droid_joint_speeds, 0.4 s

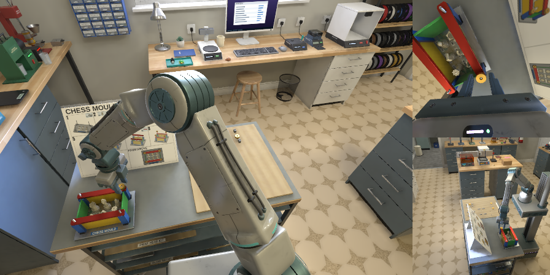R joints -26 43 28 96 -26 47 -6, 442 385 102, 0 0 -100, 95 -31 0, 35. Torso joints 593. Base. Camera 4 138 747, 70 -10 -71, -15 -99 0

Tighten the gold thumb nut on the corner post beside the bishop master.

[0.32, 0.15, 0.48, 0.00, -0.43, 0.14, -1.84, 0.68, 0.000, 0.000, 0.000, 0.000]
